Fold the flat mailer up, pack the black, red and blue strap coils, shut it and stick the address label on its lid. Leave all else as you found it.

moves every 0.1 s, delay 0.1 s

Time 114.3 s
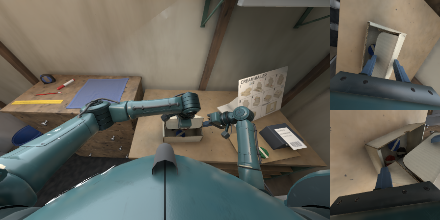C548 R550633340443577528419441495000e569614254 L519621332496591540495460591048e445575307 E500549

L499522496512500501500
L499517499509500501500
L499511501505499501500
L499506502
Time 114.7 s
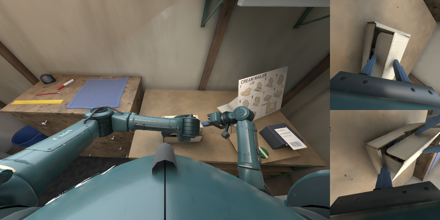C548 R550633340443577528419441495000e569614254 L519628329496584554496446584048e445578305 E500549

hold
L499503503500500500500
hold
hold
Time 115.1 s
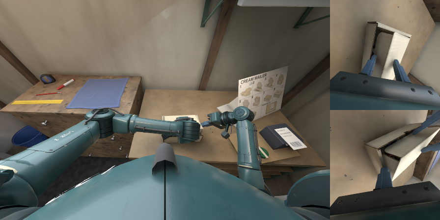C548 R550633340443577528419441495000e569614254 L519629329496583555496445583048e445579305 E500549

L500503492500499500504
L501505482
L501511482500500501500
L501516489
